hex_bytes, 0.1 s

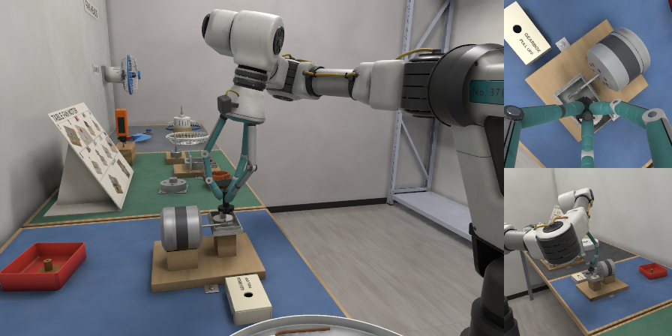R -50 218 661, -22 98 -2, -59 -11 80, 8, tips 0 -12 199, 7 4 199, -10 5 199. Camera 357, 0 24 97, 100 0 0

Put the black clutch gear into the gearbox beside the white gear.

80080181C800800800FFF800800800800800800800800800
